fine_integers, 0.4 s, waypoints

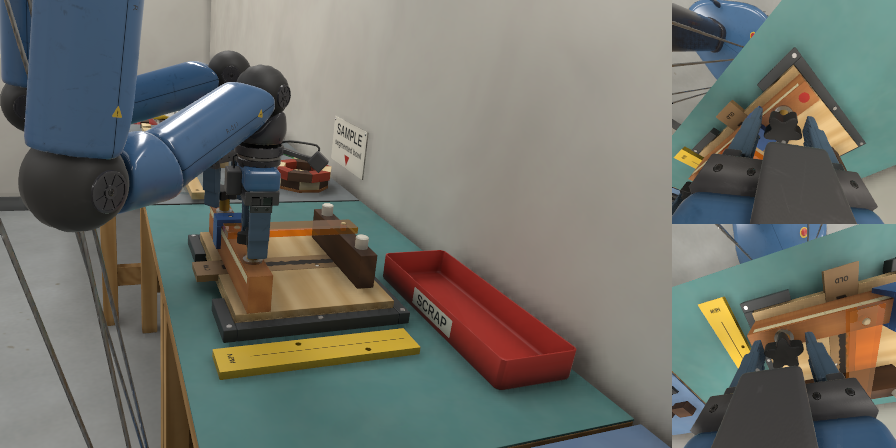R 290 -99 995, 0 0 -100, 29 96 0, 59. L 340 126 994, 0 0 -100, 91 42 0, 59. Base. Camera -86 -838 1326, 55 77 -33, 83 -55 10
29048,-9883,99479,-4665,-31055,7,5868,34009,12611,99422,-16889,-26467,12,5948,0,0,0

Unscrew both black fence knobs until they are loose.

29018,-9887,99419,-18151,-25627,-9,5867,34031,12608,99492,-27072,-15910,-10,5948,-18,15,0
